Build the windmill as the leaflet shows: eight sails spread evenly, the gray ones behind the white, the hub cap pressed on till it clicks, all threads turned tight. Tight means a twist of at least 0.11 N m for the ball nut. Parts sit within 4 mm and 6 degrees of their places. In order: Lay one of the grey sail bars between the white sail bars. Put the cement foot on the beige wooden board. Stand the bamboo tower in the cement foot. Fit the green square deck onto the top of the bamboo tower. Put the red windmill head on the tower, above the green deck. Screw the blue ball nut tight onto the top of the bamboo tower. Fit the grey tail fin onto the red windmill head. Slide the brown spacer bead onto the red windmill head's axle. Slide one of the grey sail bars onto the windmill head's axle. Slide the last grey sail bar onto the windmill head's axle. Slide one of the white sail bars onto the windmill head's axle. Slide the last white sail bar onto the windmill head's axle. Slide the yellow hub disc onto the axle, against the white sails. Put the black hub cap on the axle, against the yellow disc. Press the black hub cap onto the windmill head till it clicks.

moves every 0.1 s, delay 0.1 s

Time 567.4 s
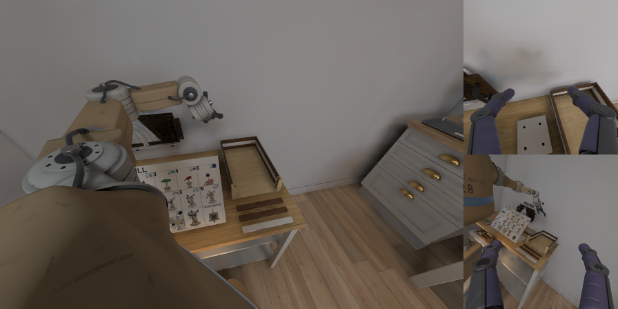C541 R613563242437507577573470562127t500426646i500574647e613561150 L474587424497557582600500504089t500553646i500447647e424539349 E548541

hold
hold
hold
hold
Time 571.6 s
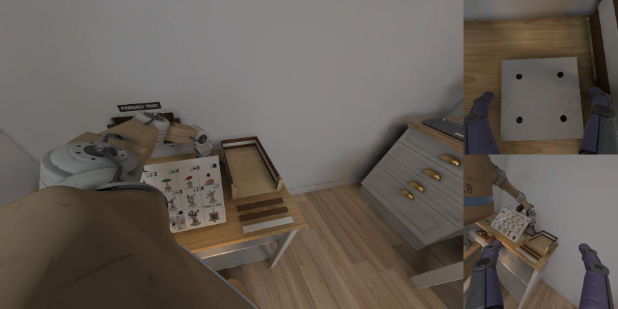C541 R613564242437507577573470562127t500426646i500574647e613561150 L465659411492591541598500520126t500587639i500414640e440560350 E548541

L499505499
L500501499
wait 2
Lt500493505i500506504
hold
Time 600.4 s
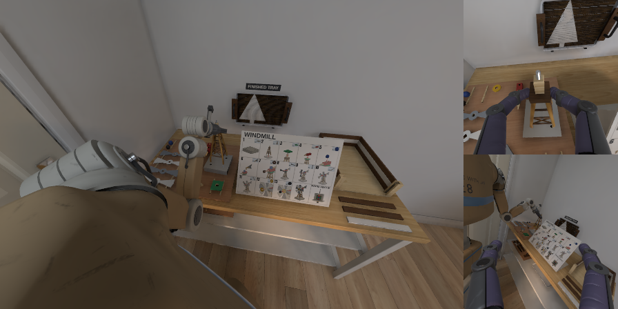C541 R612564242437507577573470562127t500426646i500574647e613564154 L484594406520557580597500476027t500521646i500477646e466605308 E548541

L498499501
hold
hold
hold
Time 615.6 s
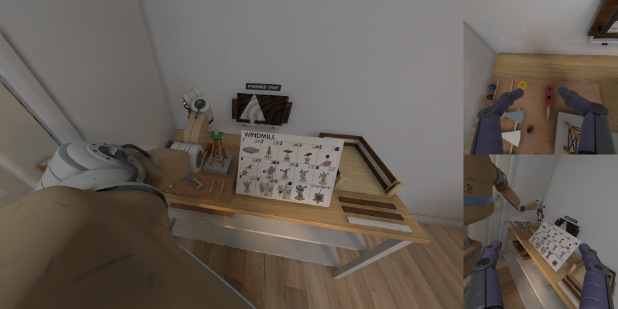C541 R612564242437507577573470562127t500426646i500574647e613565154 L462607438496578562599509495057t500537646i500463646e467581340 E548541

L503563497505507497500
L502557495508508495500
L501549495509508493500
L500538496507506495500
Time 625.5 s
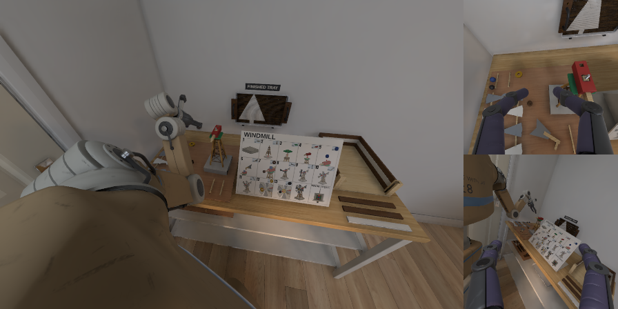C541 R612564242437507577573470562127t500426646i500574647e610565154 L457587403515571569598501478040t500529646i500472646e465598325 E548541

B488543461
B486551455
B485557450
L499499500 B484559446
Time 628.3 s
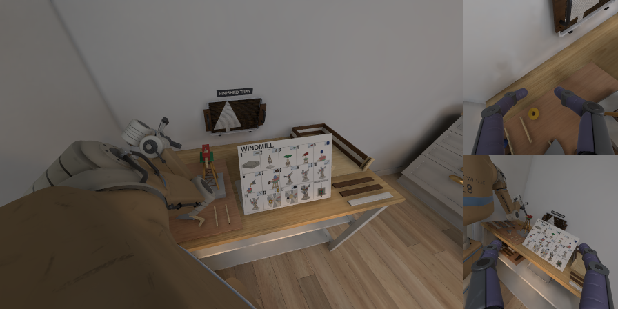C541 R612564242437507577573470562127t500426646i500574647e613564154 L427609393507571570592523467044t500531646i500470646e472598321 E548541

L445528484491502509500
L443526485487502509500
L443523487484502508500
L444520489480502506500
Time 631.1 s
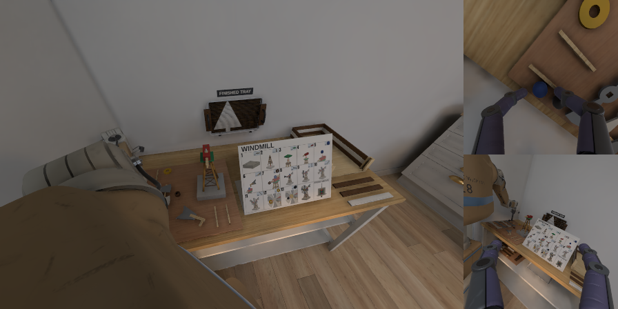C541 R613564242437507577573470562127t500426646i500574647e613564154 L381647381500600500584500446044t500531646i500470646e422584328 E548541

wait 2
Lt500495500i500504500
hold
Li500504500
Lt500496500i500504500
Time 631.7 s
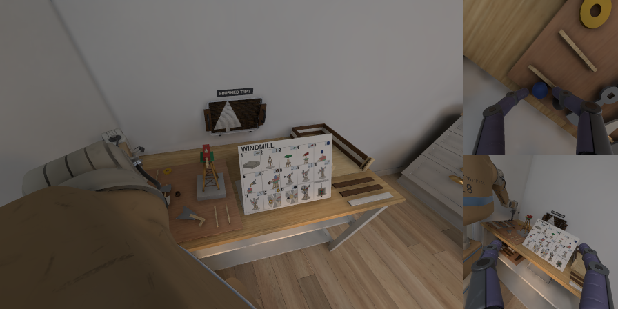C541 R613564242437507577573470562127t500426646i500574647e613564154 L381647381500600500584500446036t500526646i500474646e422584328 E548541

Lt500496500i500504500
Lt500496500i500504500
Lt500496500i500504500
Lt500496500i500504500
Lt500496500i500504500
Lt500496500i500504500
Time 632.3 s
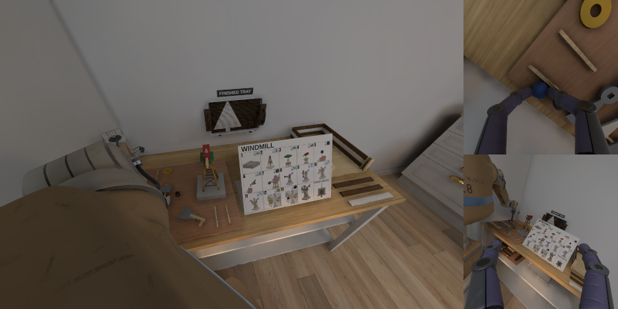C541 R613564242437507577573470562127t500426646i500574647e613564154 L381647381500600500584500446022t500518646i500480646e422584328 E548541

Lt500500501i500500501
Lt500495498i500508497
Lt500490496i500516494
Lt500486494i500520491
L500499499i500519493
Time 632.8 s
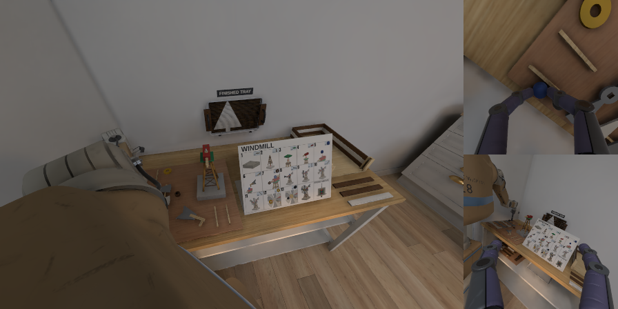C541 R613564242437507577573470562127t500426646i500574647e613564154 L381647381500600500584500446018t500517645i500482646e422584328 E548541

Lt500487495i500519493
hold
hold
L500488499
L500476499
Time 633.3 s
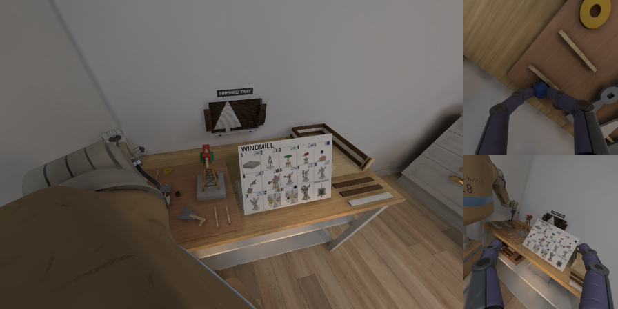C541 R613564242437507577573470562127t500426646i500574647e613564154 L382646381500600500584500446013t500515645i500485645e423584328 E548541

L500469499501502500500
L503467502502505501500t500494498i500508497
L515472515504510502500t500493498i500509497
L523481521504511502500t500503504i500495505
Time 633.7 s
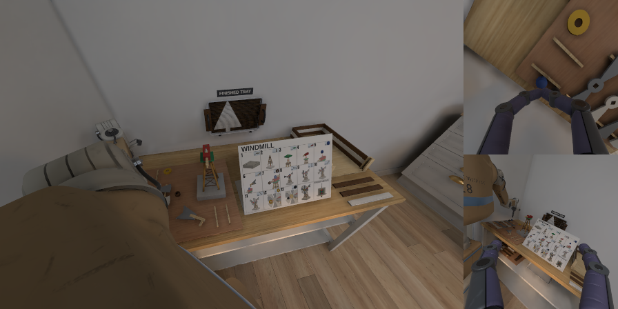C541 R613563242437507577573470562127t500426646i500574647e613564154 L384634384499600504580503439000t500507642i500495642e424585328 E548541

L515492513t500503504i500496505
Lt500500503i500498504
L499499499t500497501i500502501
L499498499500500500500t500499500i500499500
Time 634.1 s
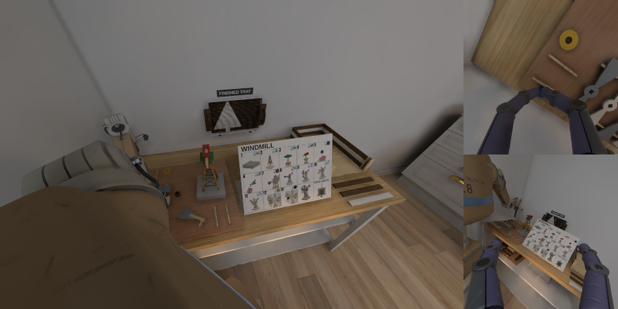C541 R612564242437507577573470562127t500426646i500574647e613564154 L388632388498600505576505435000t500508646i500492647e426585329 E548541

L500499498500503500500t500516500i500485500
L499500498500508500500t500519500i500482500
L498501497499512500500
L498501497499513501500
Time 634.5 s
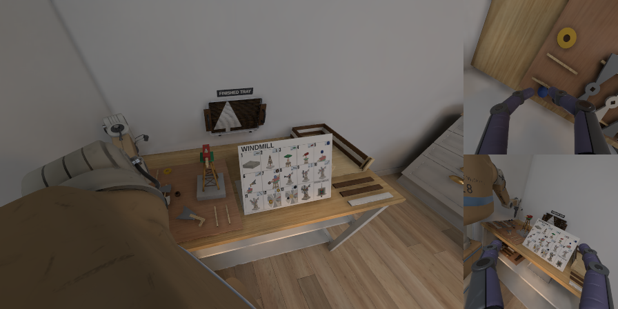C541 R613564242437507577573470562127t500426646i500574647e613564154 L388632388498600505569505428031t500525647i500477647e425585329 E548541

L498501497499514501500i500496500
L498501497499514500500
L498501497499514500500
L498501497500514500500
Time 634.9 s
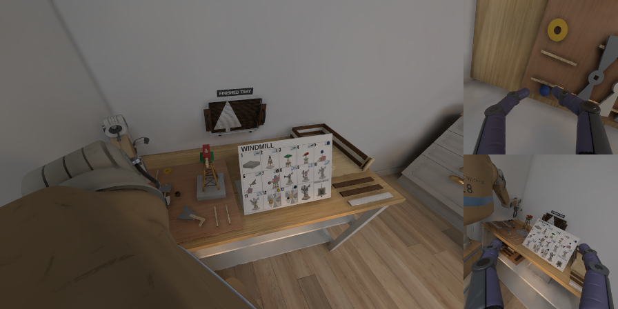C541 R613564242437507577573470562127t500426646i500574647e613564154 L387634387498600503553504416036t500526646i500473647e425585329 E548541

L498501497500514500500
L498501497499514500500
L498501497499514500500
L498501497499514500500
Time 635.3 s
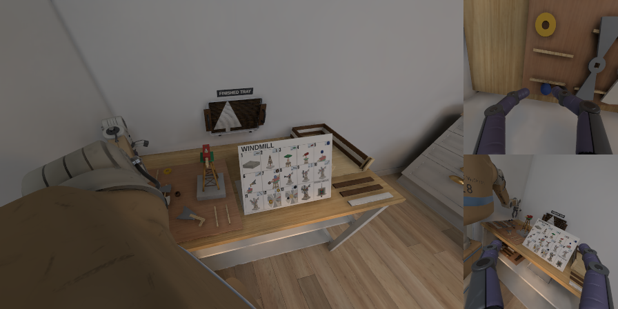C541 R613564242437507577573470562127t500426646i500574647e613564154 L386635386499600503535503406037t500526646i500473647e424585329 E548541

L498501497499514500500
L498501497499514500500
L498501496500514500500
L498501496500514500500
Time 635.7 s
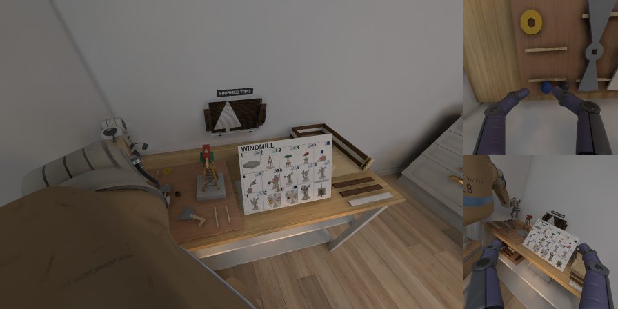C541 R613564242437507577573470562127t500426646i500574647e613564154 L385636385500600502515502401037t500526646i500473647e423584328 E548541

L498501497499514500500
L498501497499515500500
L498501497499514500500
L498501497500514500500
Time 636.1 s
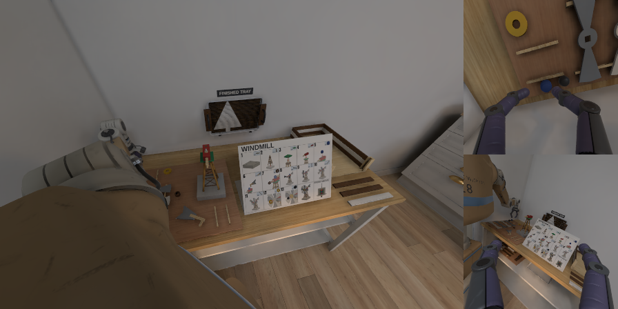C541 R613564242437507577573470562127t500426646i500574647e613564154 L385637384500600501494501400037t500526646i500473647e422584328 E548541

L498500497500513500500
L498501497499512500500
L498500498499508500500
hold
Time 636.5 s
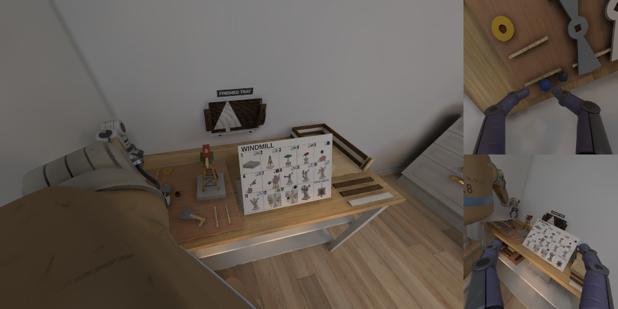C541 R613564242437507577573470562127t500426646i500574647e613564154 L384638383500600500478500402037t500526646i500473647e421583328 E548541

L500498499
hold
hold
L496504496501497500500t500498500i500503500
L493509493501495500500t500496499i500505499
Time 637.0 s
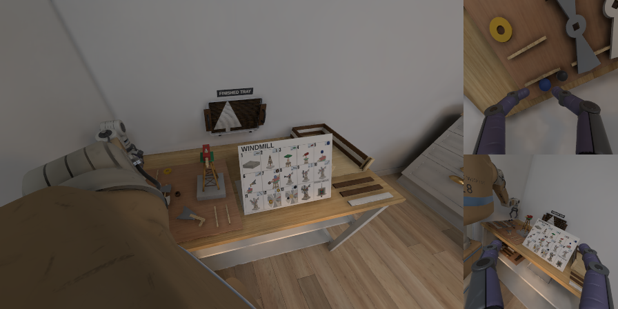C541 R613564242437507577573470562127t500426646i500574647e613564154 L383638383500600500479500402036t500526646i500474647e421584328 E548541

L493513492500495500500t500499500i500501500
L495514494500497500500t500499500i500501500
L497513497500498500500t500501500
L499512498
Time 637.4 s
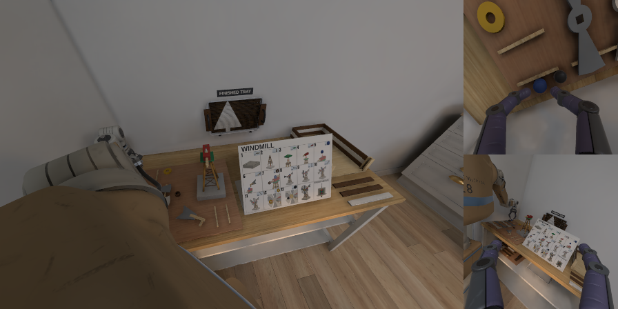C541 R613564242437507577573470562127t500426646i500574647e613564154 L381645381500600500484500401032t500524646i500476647e420584326 E548541

L501510499
L502507499
L501503500
L500500499
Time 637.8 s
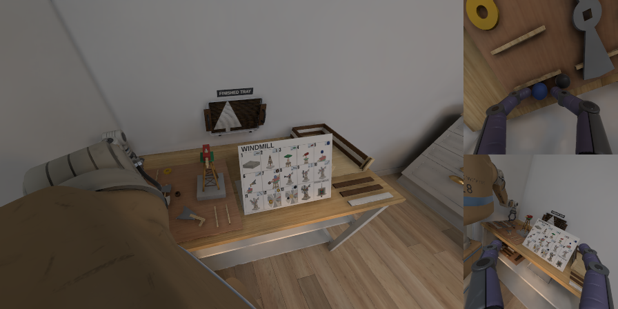C541 R613564242437507577573470562127t500426646i500574647e613564154 L382648381500600500485500401032t500525646i500476647e420584326 E548541

hold
hold
L500498500t500495500i500505500
L501499501
Lt500495500i500505500
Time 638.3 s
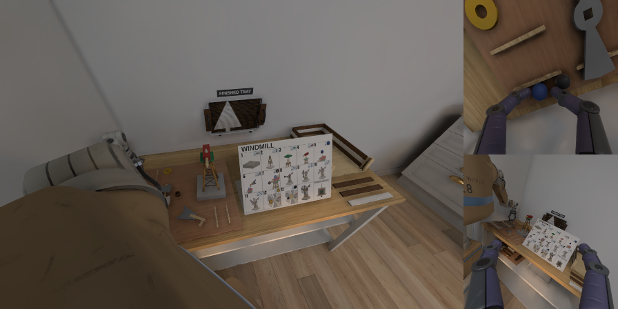C541 R613564242437507577573470562127t500426646i500574647e613564154 L382648381500600500485500401028t500522646i500478647e420584326 E548541

Lt500495500i500505500
Lt500498499i500503499
Lt500495498i500509497
Lt500493497i500513495
Lt500494498i500509497
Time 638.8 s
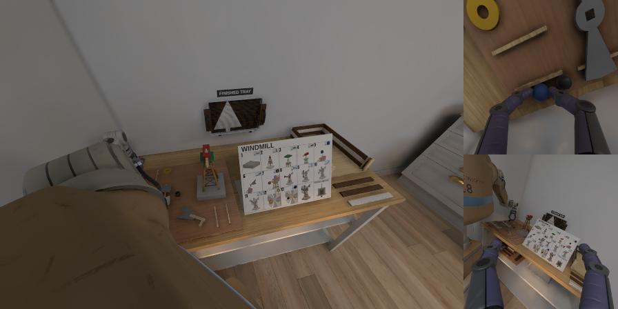C541 R613564242437507577573470562127t500426646i500574647e613564154 L382648381500600500485500401021t500519646i500481647e420584326 E548541

Lt500494498i500509497
hold
L500497499
L499491499
L499484498
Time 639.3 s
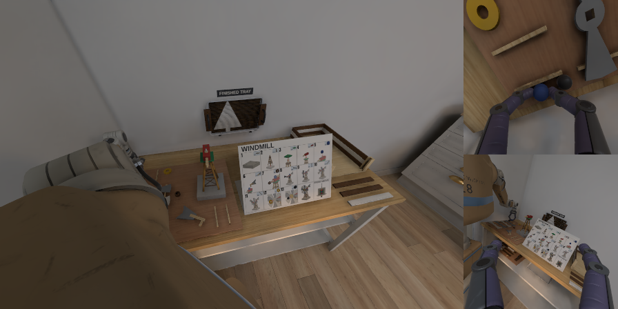C541 R613564242437507577573470562127t500426646i500574647e613564154 L382648381500600500485500401020t500519646i500482646e420584326 E548541

L499480498
L499482498
L499488499
hold
